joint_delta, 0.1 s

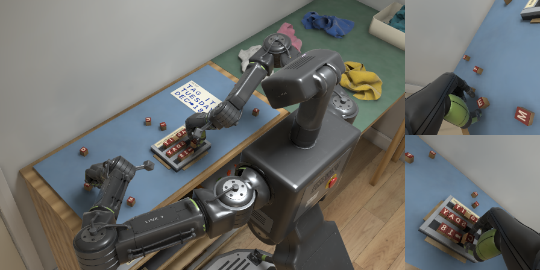R joints 92 22 -107 125 -135 86 -71, 406 -24 80, 2 0 -100, 100 1 2, 7, tips 15 30 124, 16 60 125, 7 45 63, -10 43 56, -22 42 51. L joints 90 73 -109 121 41 -55 48, 460 322 58, 6 23 -97, -97 25 0, 16, tips 15 -26 124, 15 -69 126, 7 -43 74, -10 -40 66, -21 -39 60. Torso joints 386. Base. Camera -298 727 1203, 46 -51 -73, -70 -71 6

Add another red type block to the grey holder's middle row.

R501504499502499499499493t502514496i502487496m500499500r500499500l501499501 L499498501501498498503501t500500500i500500500m500500500r500500499l500500500 B500500500
